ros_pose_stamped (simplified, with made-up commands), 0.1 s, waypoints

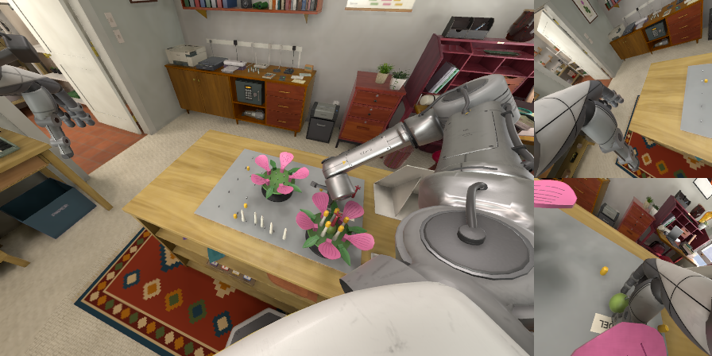R 438 -494 41, 0 0 -100, 51 -86 0, 26, tips 14 21 134, 16 78 136, 7 47 80, -11 44 71. L 588 191 483, 0 0 -100, -100 0 0, 104, tips 9 10 133, 25 -112 135, 6 -113 135, -11 -113 131. Base. Head -25 47. Camera 128 -35 695, 62 -29 -73, -42 -91 0
right_pose: {position: {x: 0.4379, y: -0.4944, z: 0.0406}, orientation: {x: 0.964, y: 0.267, z: 0.001, w: 0.001}}
right_gripper: {position: 0.0262}
right_thumb: {thumb_x: 0.0137, thumb_y: 0.0206, thumb_z: 0.1340}
right_index: {index_x: 0.0165, index_y: 0.0785, index_z: 0.1355}
right_middle: {middle_x: 0.0066, middle_y: 0.0475, middle_z: 0.0803}
right_ring: {ring_x: -0.0106, ring_y: 0.0437, ring_z: 0.0714}
left_pose: {position: {x: 0.5878, y: 0.1914, z: 0.4828}, orientation: {x: 0.707, y: -0.707, z: -0.001, w: 0.000}}
left_gripper: {position: 0.1037}
left_thumb: {thumb_x: 0.0088, thumb_y: 0.0099, thumb_z: 0.1331}
left_index: {index_x: 0.0249, index_y: -0.1125, index_z: 0.1348}
left_middle: {middle_x: 0.0065, middle_y: -0.1125, middle_z: 0.1353}
left_ring: {ring_x: -0.0114, ring_y: -0.1133, ring_z: 0.1313}
base: {forward: 0.0000, left: 0.0000, turn_left: 0.000}
head: {pan: -0.432, tilt: 0.818}

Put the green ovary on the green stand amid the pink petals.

right_pose: {position: {x: 0.4375, y: -0.4940, z: 0.0381}, orientation: {x: 0.962, y: 0.274, z: 0.002, w: 0.001}}
right_gripper: {position: 0.0165}
right_thumb: {thumb_x: 0.0150, thumb_y: 0.0267, thumb_z: 0.1340}
right_index: {index_x: 0.0165, index_y: 0.0699, index_z: 0.1356}
right_middle: {middle_x: 0.0066, middle_y: 0.0475, middle_z: 0.0804}
right_ring: {ring_x: -0.0106, ring_y: 0.0439, ring_z: 0.0710}
left_pose: {position: {x: 0.5872, y: 0.1921, z: 0.4829}, orientation: {x: 0.707, y: -0.707, z: -0.001, w: 0.000}}
base: {forward: 0.0002, left: 0.0004, turn_left: 0.000}
head: {pan: -0.445, tilt: 0.819}
